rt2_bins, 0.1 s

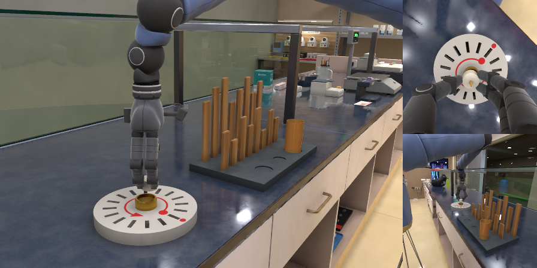R 690 249 100, -2 2 -100, -46 89 3, 28, tips 0 -26 176, 15 24 178, -15 24 178. Base. Camera 221 863 423, 46 -84 -28, -87 -49 2

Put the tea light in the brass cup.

0 129 129 125 128 128 128 233 128 128 128 128 128 128 128 128 128 128 128 128
